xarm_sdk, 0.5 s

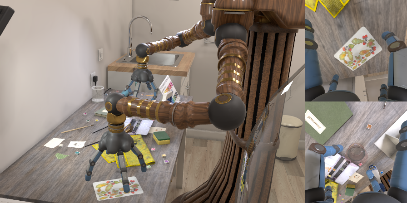R 461 -309 125, -1 0 -100, -96 27 1, 112, tips 0 -66 179, 146 0 157, 0 65 179, -146 0 157. L 506 447 66, 0 0 -100, -93 -37 0, 195, tips 0 109 179, 146 0 158, 0 -110 179, -146 0 158. Base. Camera 342 1567 749, 3 -95 -33, -100 -4 3
right.set_servo_cartesian([460.8, -308.5, 125.0, 179.6, -0.1, -105.7])
right.set_gripper_position(486)
right.move_thumb(0.0, -66.0, 178.5)
right.move_index(146.5, 0.0, 157.0)
right.move_middle(0.0, 65.2, 178.7)
right.move_ring(-146.5, 0.0, 157.0)
left.set_servo_cartesian([506.1, 447.5, 66.5, -179.9, 0.1, -68.1])
left.set_gripper_position(850)
left.move_thumb(0.0, 109.5, 179.0)
left.move_index(145.9, 0.0, 157.7)
left.move_middle(0.2, -109.7, 179.0)
left.move_ring(-145.9, 0.1, 157.6)
base.move(0.0, 0.0, 0.0)

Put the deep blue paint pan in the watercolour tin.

right.set_servo_cartesian([460.1, -309.7, 78.9, 179.7, -0.1, -105.7])
right.set_gripper_position(487)
right.move_thumb(0.0, -66.1, 178.5)
right.move_index(145.7, 0.0, 157.7)
right.move_middle(0.0, 65.6, 178.8)
right.move_ring(-145.7, 0.0, 157.7)
left.set_servo_cartesian([506.2, 447.5, 66.3, -179.9, 0.1, -68.1])
left.move_thumb(0.0, 109.6, 178.9)
left.move_index(145.9, 0.0, 158.0)
left.move_middle(0.2, -109.8, 178.6)
left.move_ring(-146.3, 0.1, 157.4)
base.move(0.0, -0.1, 0.0)
